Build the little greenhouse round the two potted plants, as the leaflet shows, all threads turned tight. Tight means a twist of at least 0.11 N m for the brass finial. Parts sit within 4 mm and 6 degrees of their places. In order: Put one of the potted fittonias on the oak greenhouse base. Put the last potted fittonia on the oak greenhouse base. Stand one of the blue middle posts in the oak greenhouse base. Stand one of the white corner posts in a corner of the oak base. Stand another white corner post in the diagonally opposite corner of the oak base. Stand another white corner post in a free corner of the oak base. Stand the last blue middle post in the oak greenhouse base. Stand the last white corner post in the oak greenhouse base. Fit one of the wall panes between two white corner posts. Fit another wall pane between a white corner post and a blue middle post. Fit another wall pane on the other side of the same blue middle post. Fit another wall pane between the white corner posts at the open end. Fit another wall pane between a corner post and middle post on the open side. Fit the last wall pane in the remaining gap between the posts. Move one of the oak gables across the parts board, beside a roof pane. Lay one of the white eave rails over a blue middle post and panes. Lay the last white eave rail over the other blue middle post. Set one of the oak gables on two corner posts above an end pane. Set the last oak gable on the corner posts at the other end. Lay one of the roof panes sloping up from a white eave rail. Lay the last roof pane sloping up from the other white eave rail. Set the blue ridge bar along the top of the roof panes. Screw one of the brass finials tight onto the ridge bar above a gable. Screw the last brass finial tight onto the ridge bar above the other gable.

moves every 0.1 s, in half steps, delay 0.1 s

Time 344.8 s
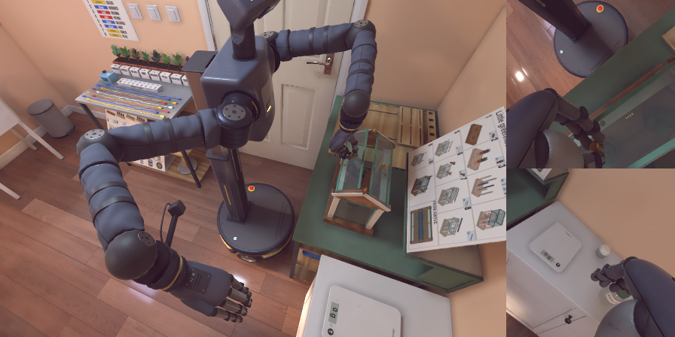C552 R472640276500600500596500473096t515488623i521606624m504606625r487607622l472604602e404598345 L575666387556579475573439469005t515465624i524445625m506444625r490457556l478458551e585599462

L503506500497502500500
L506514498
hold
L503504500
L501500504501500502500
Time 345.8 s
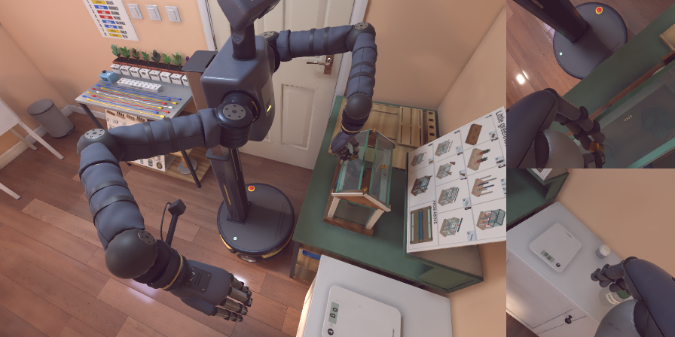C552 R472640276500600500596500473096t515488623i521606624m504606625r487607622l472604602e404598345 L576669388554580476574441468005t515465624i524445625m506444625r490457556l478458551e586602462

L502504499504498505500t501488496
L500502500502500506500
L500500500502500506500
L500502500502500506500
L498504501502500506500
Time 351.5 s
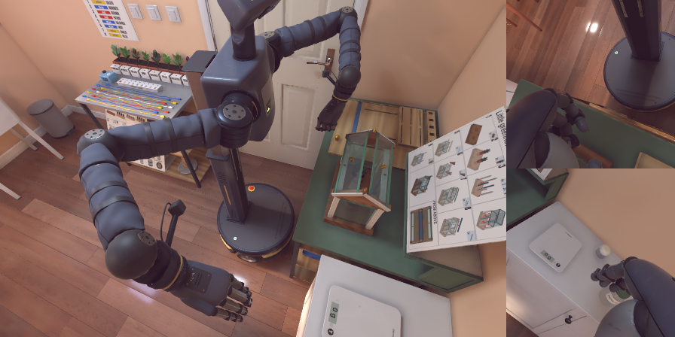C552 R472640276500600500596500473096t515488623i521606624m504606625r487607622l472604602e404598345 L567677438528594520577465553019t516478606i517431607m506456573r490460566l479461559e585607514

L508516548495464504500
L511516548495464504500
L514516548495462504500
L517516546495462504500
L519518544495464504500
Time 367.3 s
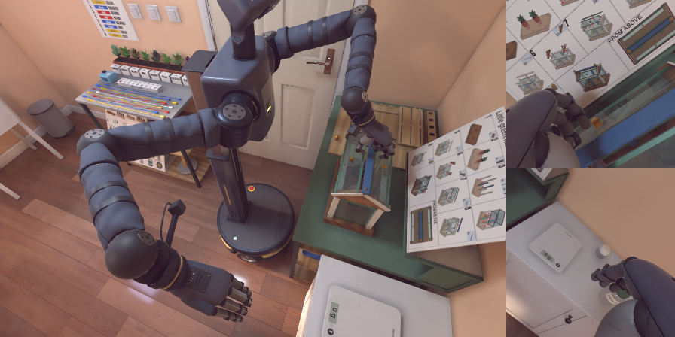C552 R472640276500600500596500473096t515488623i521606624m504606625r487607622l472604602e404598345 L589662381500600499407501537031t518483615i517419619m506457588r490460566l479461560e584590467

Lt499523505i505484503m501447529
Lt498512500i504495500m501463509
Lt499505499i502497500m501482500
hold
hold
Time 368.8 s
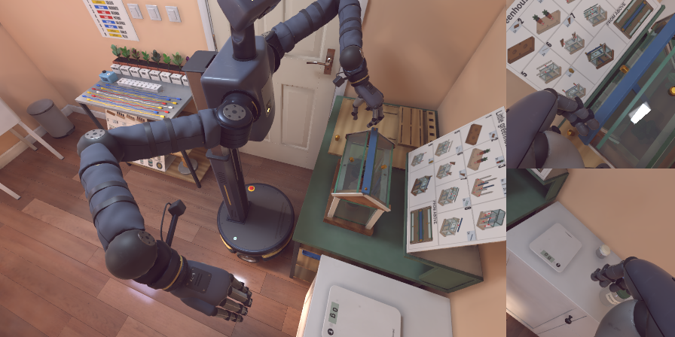C552 R472640276500600500596500473096t515488623i521606624m504606625r487607622l472604602e404598345 L590654417500600499427501568041t515480624i524425625m506423625r490460566l479461560e580587513

L502522597500538500500i500501500m500501500l500500499
L502530594503538500500t500499500m500502500e439542599
L500538588503538500500t500498500i500502500m500502500e439542584
L501546582500538500500t500499500i500501500m500501500e441546572
L501560577500538500500l500500501
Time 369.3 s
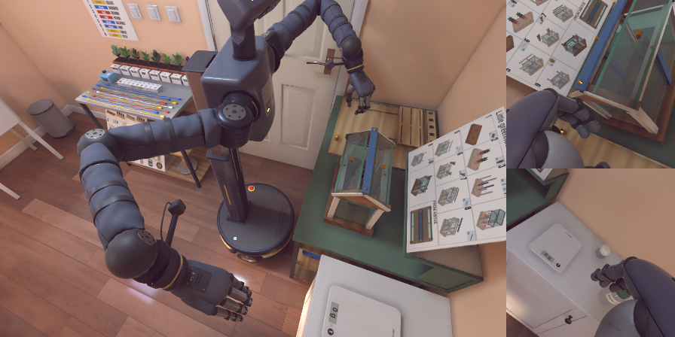C552 R472640277500600500596500473096t515488623i521606624m504606625r487607622l472604602e404598345 L590661445500600499457501590035t515478624i524429625m506428625r490460566l479461559e565598543

L502572571503538500500
L503586560503538500500
L503594547500538500500
L501602536500536500500
L500604526502532499500
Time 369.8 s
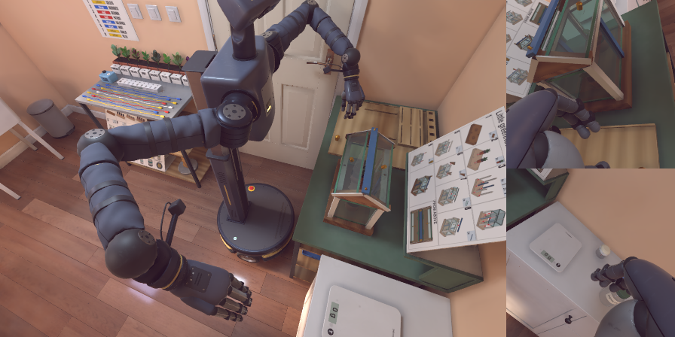C552 R472640277500600500596500473096t515488623i521606624m504606625r487607622l472604602e404598345 L590680460499600499487501599035t515478624i524429625m506428625r490460566l479461560e556610553

L500602516502528499500e529526479
L499594508500524500500e532524473
L501574504499516498500e528524474
L501552502500508497500
L500526500502504499500
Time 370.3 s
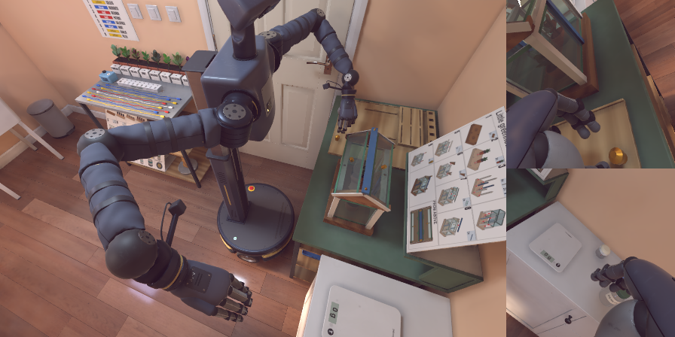C552 R472640276500600500596500473096t515488623i521606624m504606625r487607622l472604602e404598345 L591707465500600500511500599035t515478624i524429625m506428625r490460566l479461560e563618548

hold
hold
hold
L500516500
L500532500
L500542500
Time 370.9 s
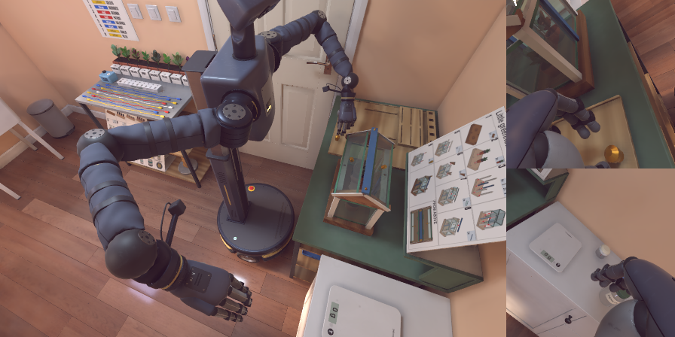C552 R472640276500600500596500473096t515488623i521606624m504606625r487607622l472604602e404598345 L591710465500600500512500599035t515478624i524429625m506428625r490460566l479461560e565620546

L500544497499500498500
L502540499
L500532500
L500518500
hold
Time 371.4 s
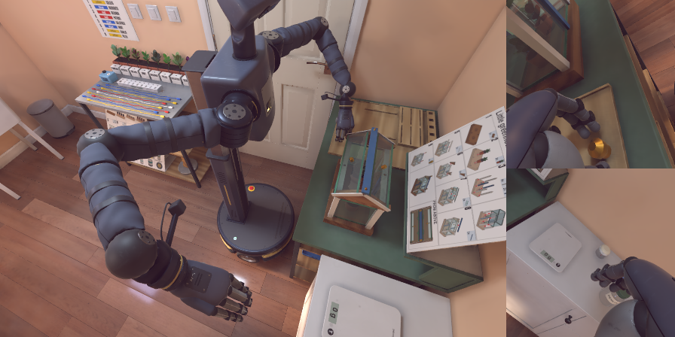C552 R472640276500600500596500473096t515488623i521606624m504606625r487607622l472604602e404598345 L591721464500600500512500599035t515478624i524429625m506428625r490460566l479461560e567625543

hold
Lt500496500i500504500m500504500
Lt500495500i500505500m500505500
Li500505500m500505500
Lt500496500i500505500m500505500
Lt500496500i500505500m500505500
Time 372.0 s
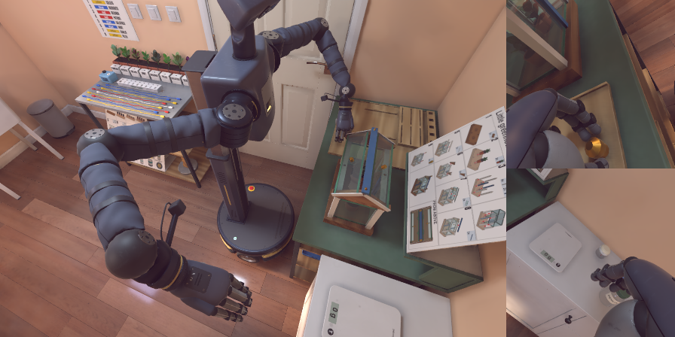C552 R472640276500600500596500473096t515488623i521606624m504606625r487607622l472604602e404598345 L591722464501600500512500599026t515474624i524433625m506433625r490460566l479461560e567626543

Lt499496500i500505500m500505500
Lt499496500i500505500m500505500
Lt500501500i500506500m500505500
Lt500497499i500502499m500502499
Lt501490497i499503498m500503498r500500498l500500498
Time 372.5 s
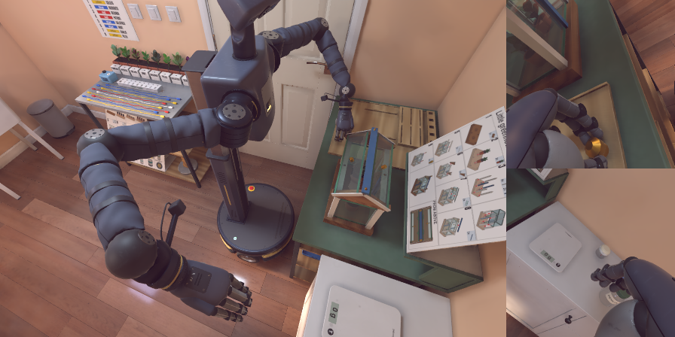C552 R472640276500600500596500473096t515488623i521606624m504606625r487607622l472604602e404598345 L591722464501600500512500599017t515471625i524439626m506439626r490460566l479461560e567626543

Lt502483495i499504498m500504497r500500497l501500497
Lt502484495i499506498m500505497
L498498501t501486496i499507498m499506497r500500497l501499497
L498492501m499507497r500500497
L500486500l501500498
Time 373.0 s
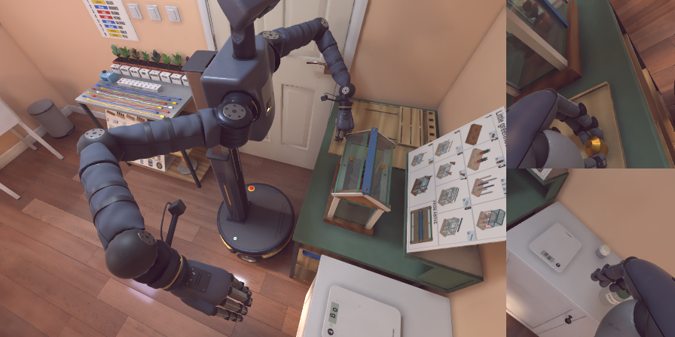C552 R472640276500600500596500473096t515488623i521606624m504606625r487607622l472604602e404598345 L591722464500600500512500599015t515469624i524439625m506438625r490460563l479461557e567626543

L500482500r500500497l500500498
L500484500
L500490500r500499497l500500498
hold
Lr500499498l500499498
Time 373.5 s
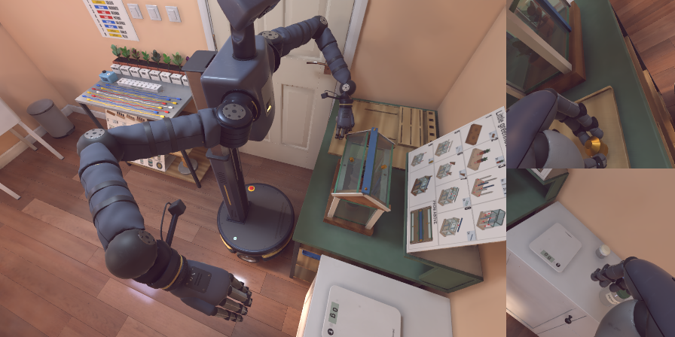C552 R472640276500600500596500473096t515488623i521606624m504606625r487607622l472604602e404598345 L591718464501600500512500599015t515469624i524439625m506439625r490460559l479460554e566624544

hold
L500496497e506492495
L503482487498494501500r499499499l500499499
L506466476498486501500
L507448468500476500500e500476503
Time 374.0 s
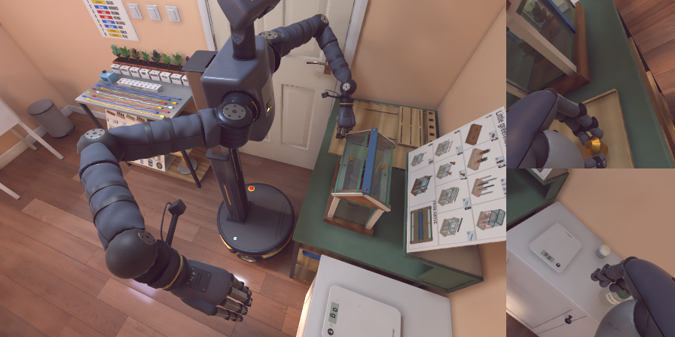C552 R472640277500600500596500473096t515488623i521606624m504606625r487607622l472604602e404598345 L591716463500600499509501600015t515469624i524439625m506439625r490458557l478459551e567622544

L508436460500468500500e498476504
L510434458500464500500e498482501
L510436458500464500500e505478496
L511440460498462501500
L511442463498462501500
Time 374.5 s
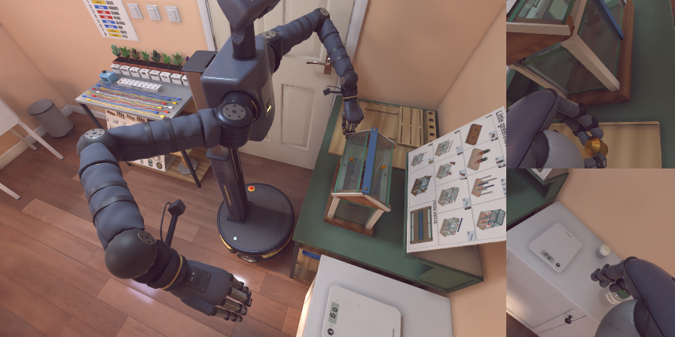C552 R472640277500600500596500473096t515488623i521606624m504606625r487607622l472604602e404598345 L593699452500600499479501598015t515469624i524439625m506439625r490458556l478458551e567616544

L509444464500462500500
L508446465500462500500
L509448467497462500500
L509448467497462500500
L506448466500462500500i498508498m500506498r500499499
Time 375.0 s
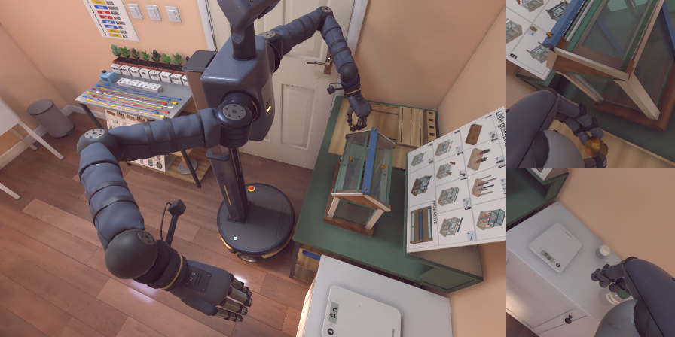C552 R472640276500600500596500473096t515488623i521606624m504606625r487607622l472604602e404598345 L596684443501600498447502585015t515469624i524439625m506439625r490458556l478458551e570614541

L508448465500462500500e529480460
L509448467500462500500
L509448467500464500500
L506448466500464500500
L508446465500462500500
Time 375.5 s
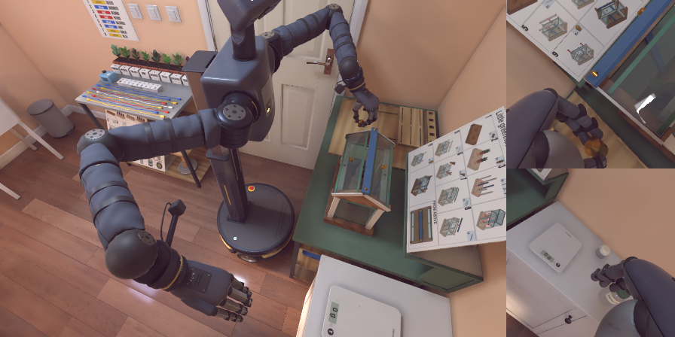C552 R472640276500600500596500473096t515488623i521606624m504606625r487607622l472604602e404598345 L598670434501600498421502562015t515469624i523439626m506439625r490457556l478458551e577609531

L508444462500462500500
L509442461499464498500e525458433
L510438458499464498500
L510438455500464500500
L510442450500466500500
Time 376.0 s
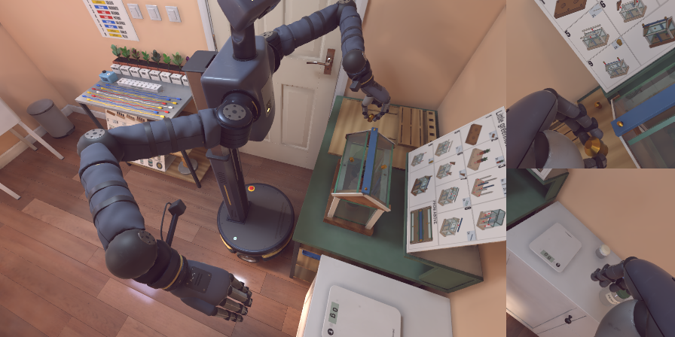C552 R472640276500600500596500473096t515488623i521606624m504606625r487607622l472604602e404598345 L600655423502600498405503531015t515469624i523439626m506439625r490457556l478458551e584600515

L512454449500468500500
L508490465500480500500
L504522486500492500500
L501524502
hold
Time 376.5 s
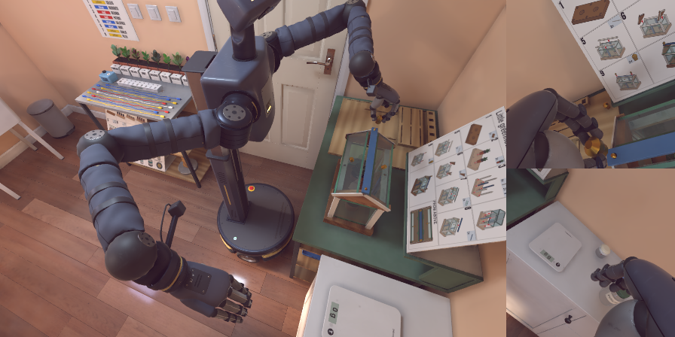C552 R472640276500600500596500473096t515488623i521606624m504606625r487607622l472604602e404598345 L602651414502600498401502512015t515469624i523439626m506439625r490457556l478458551e587596499

hold
L499500498
hold
hold
L503502503497500505500
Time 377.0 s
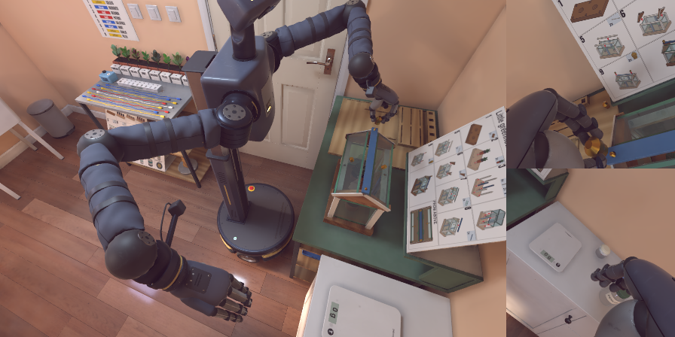C552 R472640276500600500596500473096t515488623i521606624m504606625r487607622l472604602e404598345 L602651414502600498401503512015t515469624i523439626m506439625r490457556l478458551e587596499

L505506503492500509500
L507512505487500516500
L507514505484500521500e497520534
L509514505482500522500e495520535
L509516505484500521500
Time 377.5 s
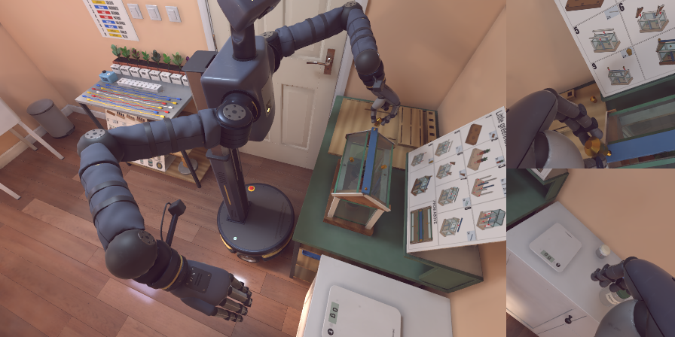C552 R472640276500600500596500473096t515488623i521606624m504606625r487607622l472604602e404598345 L603653415491599490401493512015t515469624i523439626m506439625r490457556l478458551e587600504

L507514505487500516500
L505508503492500512500
L501508502495500507500
L500510500
L496508498t501487497i499509497
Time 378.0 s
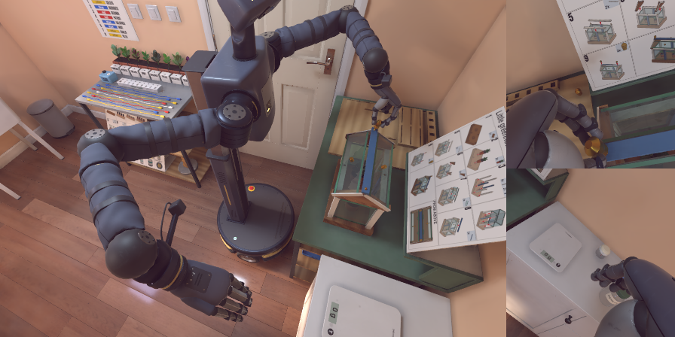C552 R472640276500600500596500473096t515488623i521606624m504606625r487607622l472604602e404598345 L604657415478595480403481514015t515469624i523439626m506439625r490457556l478458551e586605510

L495504497
L495500497503500495500
L495500497507500489500
L493498495512500483500
L492498494516500479500
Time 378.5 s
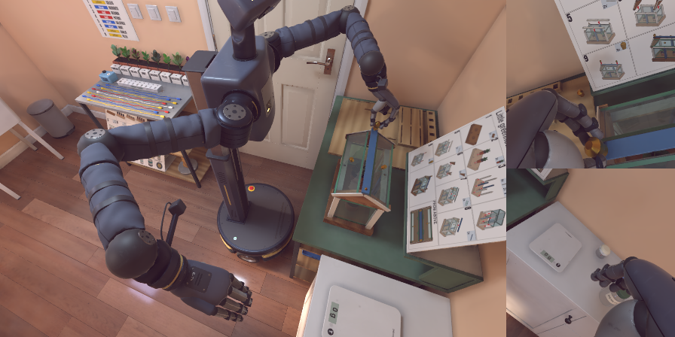C552 R472640277500600500596500473096t515488623i521606624m504606625r487607622l472604602e404598345 L603658415483597483402485513015t514469624i524440626m506439625r490457556l478458551e587604508

L492500494516500476500
L492500494515500477500
L495500497512500483500
L496498498508500488500
L497500500505500493500
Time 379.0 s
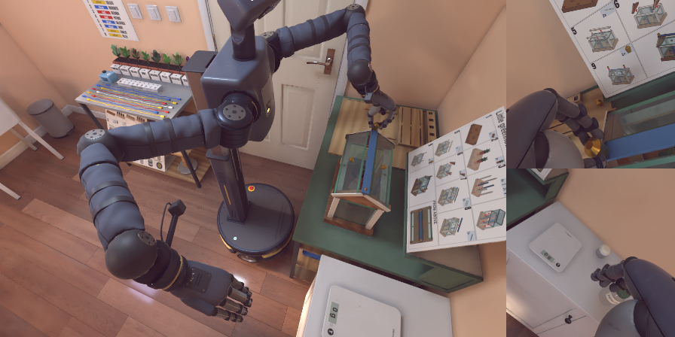C552 R472640276500600500596500473096t515488623i521606624m504606625r487607622l472604602e404598345 L602658414502600496401502512015t514469624i524440626m506439625r490457556l478458551e588600499

L501502502
L501502502
hold
Lt503487496i498508497
L500502500
L500502500500506500500t503485495i498509496m500507497
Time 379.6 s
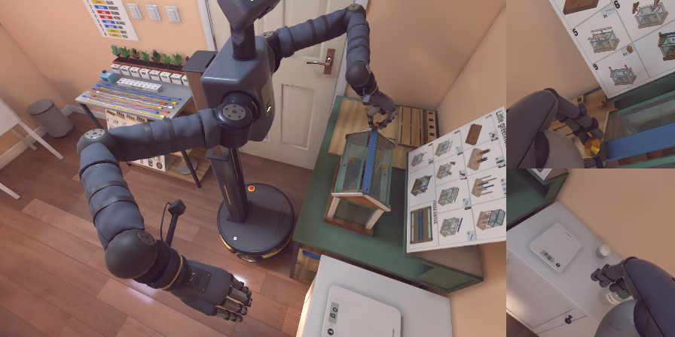C552 R472640276500600500596500473096t515488623i521606624m504606625r487607622l472604602e404598345 L602658414504600497401504512015t515469624i524440625m506439625r490457556l478458551e588600498

L500502500500540500500t503484495e493500542
L501500502501576502500
L501500504500594500500
L501502504498598501500e479516575
L500500503497590500500e481502552
